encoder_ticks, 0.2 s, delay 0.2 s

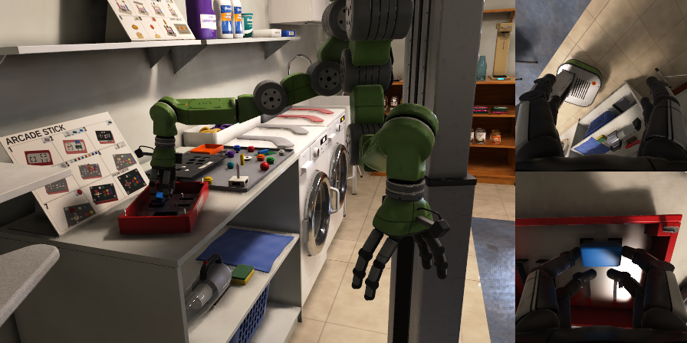R joints -6 20 42 30 153 100 -114, 640 -125 39, 13 7 -99, -2 -100 -8, 54, tips 18 -35 147, 18 36 147, -18 16 143, -18 -15 143. L joints 89 -44 53 104 119 149 -127, 86 439 75, 0 0 -100, 92 39 0, 126, tips 18 74 147, 18 -74 147, -18 -74 147, -18 74 147. Torso joints 796. Base. Camera 294 1100 477, 4 -96 -29, -100 -3 -5
1982,2271,2526,2389,3784,3190,752,54,18,-35,147,18,36,147,-18,16,143,-18,-15,143,3061,1552,2648,3231,3403,3743,599,126,18,74,147,18,-74,147,-18,-74,147,-18,74,147,796,0,0,2048

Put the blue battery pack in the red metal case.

1970,2399,2441,2293,3746,3214,753,39,18,-18,144,18,13,142,-18,16,142,-18,-15,143,3062,1552,2648,3231,3403,3743,599,126,18,74,147,18,-74,147,-18,-74,147,-18,74,147,796,0,0,2048
